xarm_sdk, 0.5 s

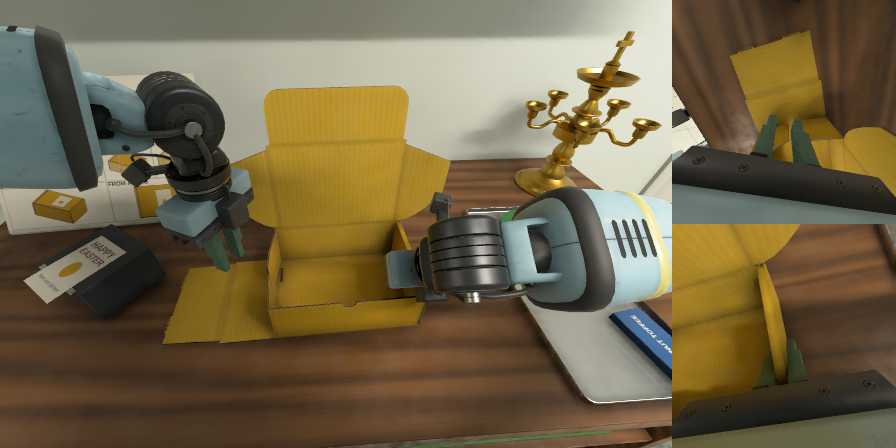R 514 -176 36, 55 -3 -83, -6 -100 0, 9. L 531 103 109, 0 1 -100, 86 -52 0, 21. Base. Head -8 41. Camera 219 -11 428, 74 -11 -66, -14 -99 0
right.set_servo_cartesian([513.7, -176.4, 35.6, -179.7, -33.7, -3.3])
right.set_gripper_position(71)
left.set_servo_cartesian([531.3, 103.0, 108.7, -179.8, -0.3, 58.9])
left.set_gripper_position(165)
base.move(0.0, 0.0, 0.0)
head.move(-8.3, 41.4)

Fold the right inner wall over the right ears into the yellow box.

right.set_servo_cartesian([513.5, -206.9, 32.6, -180.1, -34.0, -3.2])
right.set_gripper_position(54)
left.set_servo_cartesian([534.7, 175.1, 65.5, -179.9, -0.1, 16.6])
left.set_gripper_position(3)
base.move(0.0, -0.2, 0.0)
